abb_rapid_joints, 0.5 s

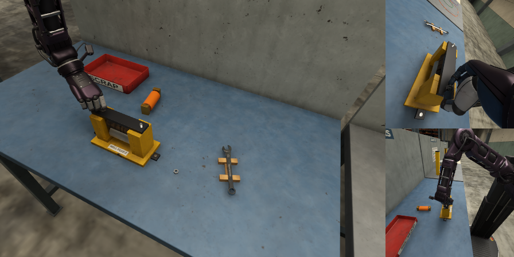R joints -22 123 -44 108 -57 59 -2, 155 -485 122, 0 -1 -100, -99 17 0, 8, tips 13 24 90, 15 52 92, 5 38 52, -8 35 48, -18 35 42. Torso joints 741. Base. Camera -326 -208 573, 34 -60 -72, -84 -54 5
MoveAbsJ [-22.1,123.2,-43.6,107.8,-56.8,59.4,-2.0], vmax, fine, tool0;
g_MoveTo 7.9;
Set_thumb [13.5,24.4,90.0];
Set_index [15.1,51.8,91.5];
Set_middle [5.3,38.1,52.3];
Set_ring [-8.5,34.6,47.7];
Set_little [-18.1,34.9,42.5];
Set_torso [740.7];
Set_base [0.0,0.0,0.0];

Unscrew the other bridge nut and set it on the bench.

MoveAbsJ [-9.0,116.8,-61.3,91.7,-16.1,64.5,15.4], vmax, fine, tool0;
g_MoveTo 7.2;
Set_thumb [14.4,25.4,90.0];
Set_index [15.1,53.8,91.5];
Set_middle [5.3,36.9,60.8];
Set_ring [-8.5,33.6,52.8];
Set_little [-17.3,32.4,49.6];
Set_base [-0.1,0.0,0.0];
